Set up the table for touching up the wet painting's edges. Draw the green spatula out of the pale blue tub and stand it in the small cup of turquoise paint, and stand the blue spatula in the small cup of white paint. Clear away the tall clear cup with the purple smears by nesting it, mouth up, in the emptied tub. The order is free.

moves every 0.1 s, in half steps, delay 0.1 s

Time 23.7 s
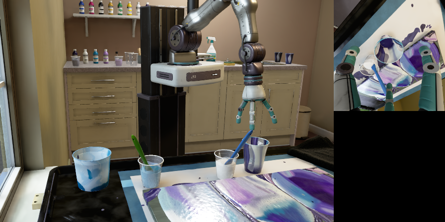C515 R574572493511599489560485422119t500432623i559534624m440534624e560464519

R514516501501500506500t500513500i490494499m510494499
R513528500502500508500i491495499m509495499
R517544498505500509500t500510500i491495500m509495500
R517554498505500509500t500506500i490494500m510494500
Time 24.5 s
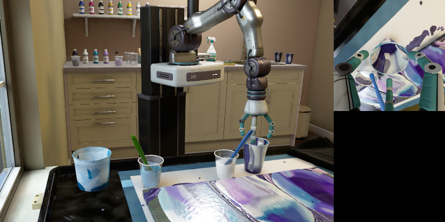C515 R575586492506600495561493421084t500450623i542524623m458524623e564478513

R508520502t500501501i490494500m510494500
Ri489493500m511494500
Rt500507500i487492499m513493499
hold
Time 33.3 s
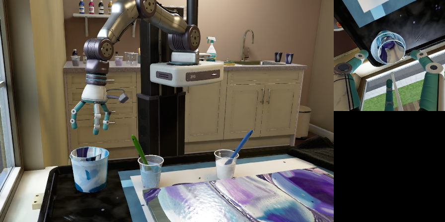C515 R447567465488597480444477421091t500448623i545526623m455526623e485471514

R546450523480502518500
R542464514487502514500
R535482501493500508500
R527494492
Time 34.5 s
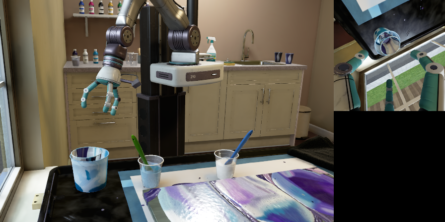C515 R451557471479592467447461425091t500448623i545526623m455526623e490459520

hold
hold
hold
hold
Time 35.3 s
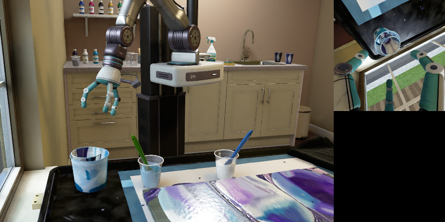C515 R451557471479592467447461425091t500448623i545526623m455526623e490459520

done
